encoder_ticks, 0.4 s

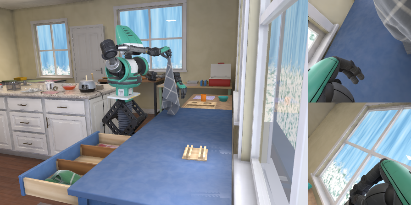R joints -17 120 47 136 144 3 -18, 377 12 1314, 37 67 -64, 33 55 77, 0, tips 15 38 125, 24 45 124, 6 48 125, -10 43 56, -22 42 51. L joints 8 67 -9 122 76 -62 -14, 419 252 950, 0 1 -100, -71 70 1, 48, tips 15 -15 124, 24 -78 125, 7 -78 126, -10 -40 66, -22 -39 60. Torso joints 307. Base. Camera 863 -1789 1329, -32 93 -20, 95 32 -3
1850,3419,2579,3593,3687,2084,1845,0,15,38,125,24,45,124,6,48,125,-10,43,56,-22,42,51,2136,2811,1941,3431,2909,1344,1893,48,15,-15,124,24,-78,125,7,-78,126,-10,-40,66,-22,-39,60,307,0,0,2048

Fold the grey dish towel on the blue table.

1843,3305,2500,3570,3615,1910,1796,0,21,80,101,17,29,115,3,28,112,-10,43,56,-22,42,51,2232,2731,1834,3448,2839,1296,1919,48,15,-14,124,24,-79,125,6,-79,126,-10,-40,66,-21,-39,60,307,0,0,2048
